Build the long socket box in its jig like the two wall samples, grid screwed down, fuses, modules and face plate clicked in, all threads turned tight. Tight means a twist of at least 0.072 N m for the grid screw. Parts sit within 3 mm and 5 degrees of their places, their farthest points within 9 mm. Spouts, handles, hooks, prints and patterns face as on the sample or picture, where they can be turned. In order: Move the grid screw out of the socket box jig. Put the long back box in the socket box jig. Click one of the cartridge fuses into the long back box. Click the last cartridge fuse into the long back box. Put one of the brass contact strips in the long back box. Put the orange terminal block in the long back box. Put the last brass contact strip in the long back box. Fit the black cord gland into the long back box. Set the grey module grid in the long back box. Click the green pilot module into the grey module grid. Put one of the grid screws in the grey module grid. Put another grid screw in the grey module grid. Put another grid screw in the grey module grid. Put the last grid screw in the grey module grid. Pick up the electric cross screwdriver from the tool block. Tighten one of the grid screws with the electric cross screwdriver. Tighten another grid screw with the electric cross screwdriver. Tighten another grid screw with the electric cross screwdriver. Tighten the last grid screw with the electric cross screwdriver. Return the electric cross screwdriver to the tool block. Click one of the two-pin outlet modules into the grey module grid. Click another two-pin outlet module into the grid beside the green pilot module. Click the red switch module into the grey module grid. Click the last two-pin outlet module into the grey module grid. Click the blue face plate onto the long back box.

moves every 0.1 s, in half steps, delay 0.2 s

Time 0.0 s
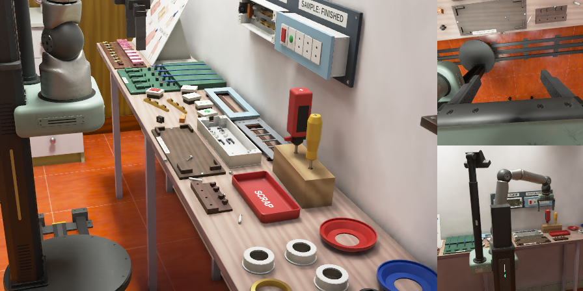C524 R450573563500600500531500405110e399499635

hold
R500506500
R500520500e500518500
R500536500e500536500
R500544500e500544500
R500546500e500542500
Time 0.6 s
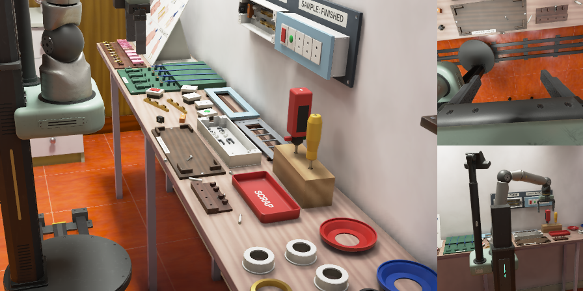C524 R450575563500600500531500405110e399500635

R500540500e500540500
R500526500e498536501
hold
hold
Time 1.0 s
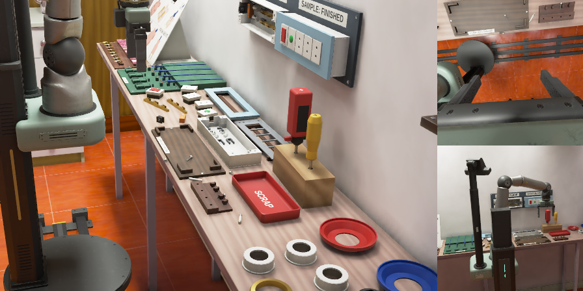C524 R450586563500600500531500405110e399510635

hold
hold
hold
R521518509500488500500
R542538517500476500500
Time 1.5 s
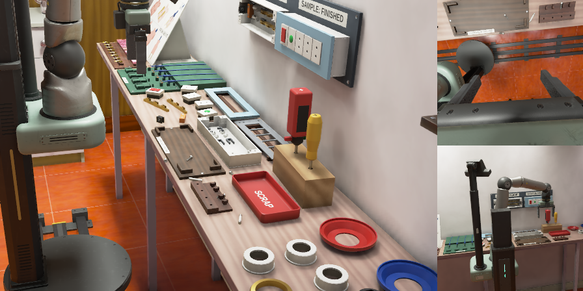C524 R450586563500600500531500405110e399512635

R559558523500468500500
R569574526500462500460
R572586529500462500460
R565590527500464500460
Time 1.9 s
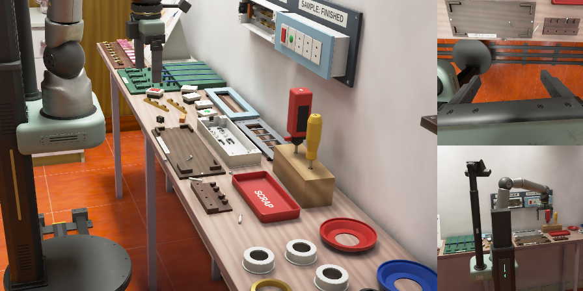C524 R458594566500600500546500411110e403513633

R557594524500466500460
R551600520499470498462
R544604517499476498500
R534606514500482500500
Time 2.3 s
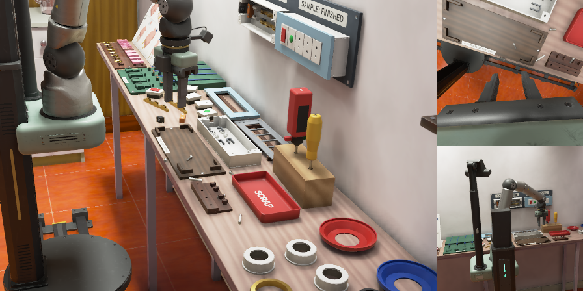C524 R472611571499600500566501425041e415517628

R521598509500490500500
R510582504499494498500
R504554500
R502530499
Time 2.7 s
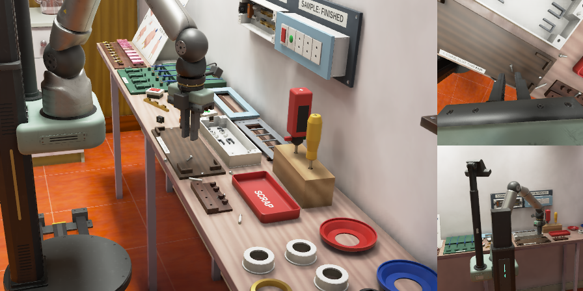C524 R481635575499600500578501438017e427523622

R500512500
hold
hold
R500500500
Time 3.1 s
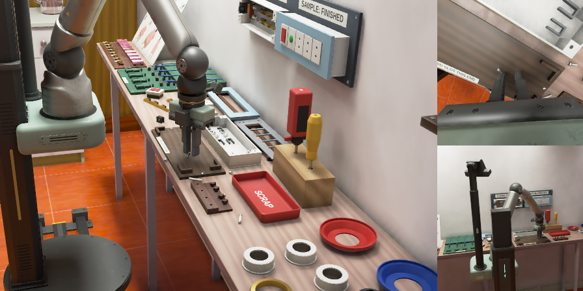C524 R482645575500600500579500439017e431526619

hold
R499492503500496500500
R499484507500490500500
R497482514500476500500
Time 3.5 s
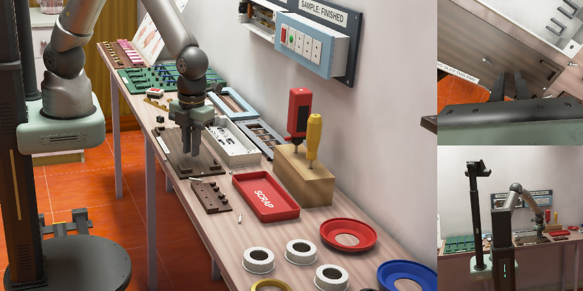C524 R482645575500600500579500439017e431526619

R496488521500462500500
R492492529500452500500
R492496533500446500500
R492500533500444500500
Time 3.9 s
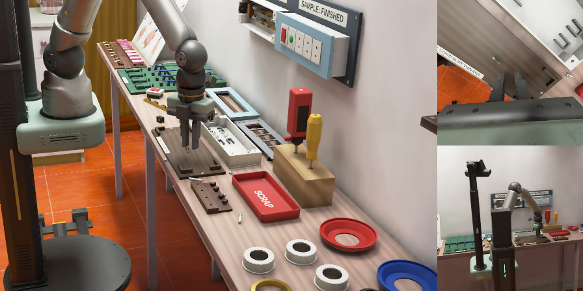C524 R481642578500600500589500454017e428524621

R491504532501444502500
R492508529500452500500
R494512522500462500500
R497514514500476500500
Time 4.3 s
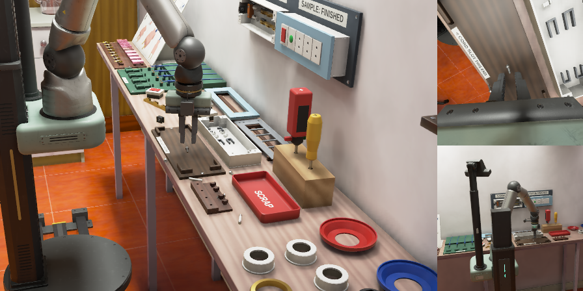C524 R479642586500600500600500500017e424522622

R499516507500490500500
hold
hold
hold
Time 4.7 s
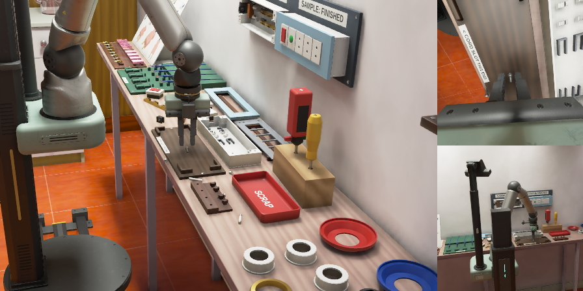C524 R478645589500600500599500515017e424522622

R502514499
R502526499
R500520500
R500506500500498500500
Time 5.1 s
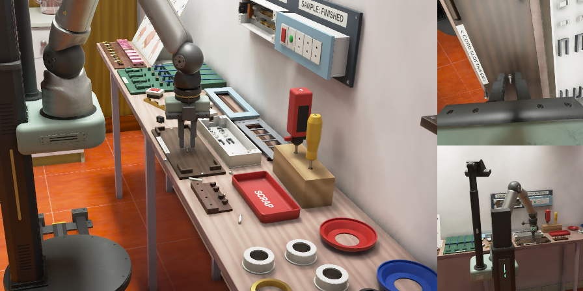C524 R478647589500600500599500515017e425522621

R500500500
hold
hold
R500500500500500500483
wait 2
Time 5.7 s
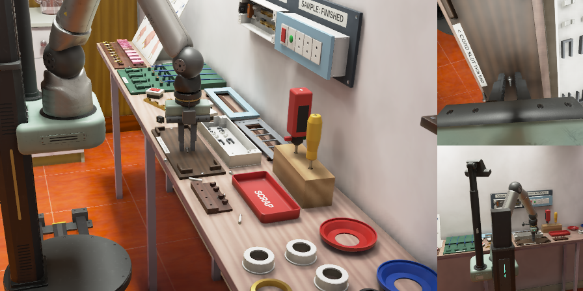C524 R478649589500600500599500516017e426523620

hold
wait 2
R500490500
R498480505
R492474529500502500500
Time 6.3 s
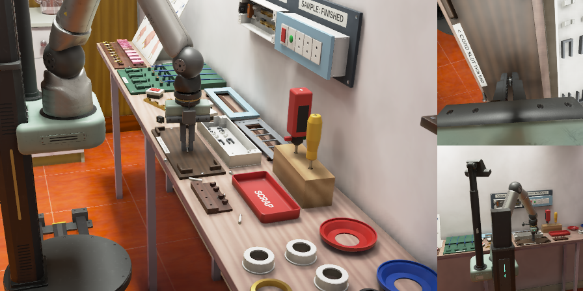C524 R478649589500600500599500516007e426523620

R484472556500504500500
R478476583500506500500
R473484602501508502500
R470492612501508502500
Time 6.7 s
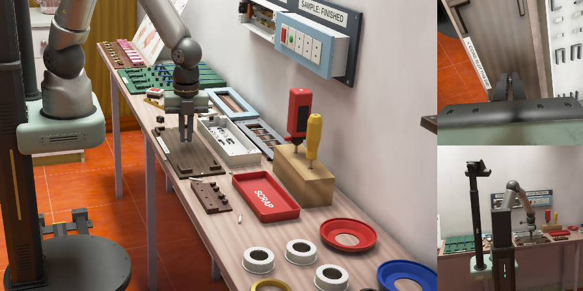C524 R477644595500600500599500515007e421520625

R470500612502506499500
R471512607502506499500
R473524598500506500500
R481532570500504500500
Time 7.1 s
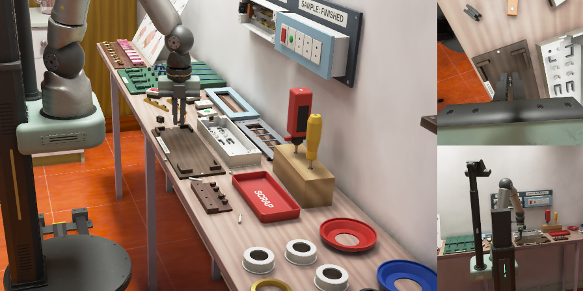C524 R470642619500600500600500509007e413515637

R490536539
R496530517503502501500
R498520505
R500508500
